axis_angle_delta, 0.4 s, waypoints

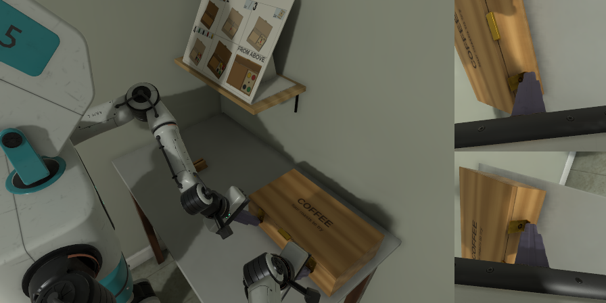R 502 -303 70, 62 8 -78, -77 -10 -63, 0. L 501 -103 70, 64 -7 -77, -76 9 -64, 0. Base. Camera 143 -538 818, 41 65 -64, 82 -58 -5

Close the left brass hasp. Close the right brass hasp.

right position: 0.7 -0.1 -0.4
left position: 0.7 0.0 -0.4; rotation: -0.93 -0.07 0.36 0.1
